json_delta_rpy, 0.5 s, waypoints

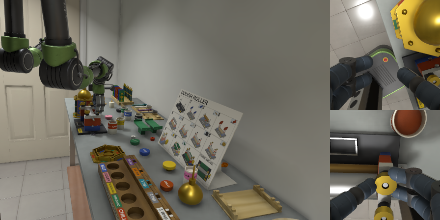R 386 123 117, 0 -1 -100, -13 -99 1, 12, tips 0 -17 142, 12 12 145, -12 13 145. L 333 410 202, 0 0 -100, 77 -64 0, 28, tips 0 23 145, 12 -22 147, -12 -22 146. Base. Camera -111 -924 456, 65 71 -26, 75 -65 10

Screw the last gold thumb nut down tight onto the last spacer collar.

{"right": {"position": {"x": 0.6, "y": 0.4, "z": 1.5}, "rotation": {"roll": 0.7, "pitch": -0.3, "yaw": -27.4}, "grip": 0.00, "thumb": {"thumb_x": 0.0, "thumb_y": 29.3, "thumb_z": -17.2}, "index": {"index_x": 0.0, "index_y": -24.9, "index_z": -13.3}, "middle": {"middle_x": 0.0, "middle_y": -25.5, "middle_z": -13.4}}, "left": {"position": {"x": 0.2, "y": -0.4, "z": 0.1}, "grip": 0.23, "thumb": {"thumb_x": 0.0, "thumb_y": 0.0, "thumb_z": 0.1}, "index": {"index_x": 0.0, "index_y": -0.3, "index_z": 0.1}, "middle": {"middle_x": 0.0, "middle_y": -0.1, "middle_z": -0.1}}, "base": {"forward": -0.1, "left": 0.1, "turn_left": 0.0}}
